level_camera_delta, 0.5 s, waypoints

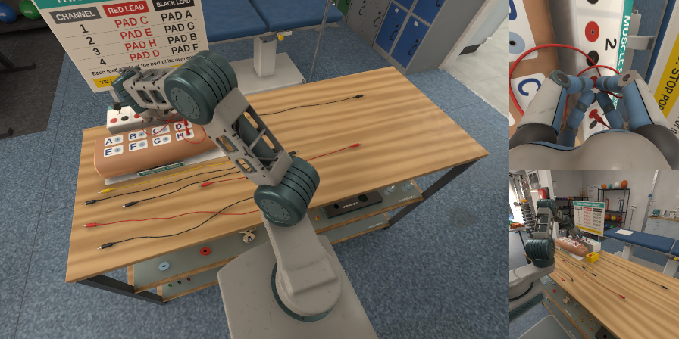R -345 580 657, -19 79 59, 51 -43 75, 14, tips 0 -15 156, 17 0 156, 0 18 156, -13 0 154. Base. Head -18 56. Camera 1526, 0 83 56, 100 0 0

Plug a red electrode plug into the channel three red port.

R499502500500500500486t500500500i496500498m500495498r500500500 B500500500 E501500
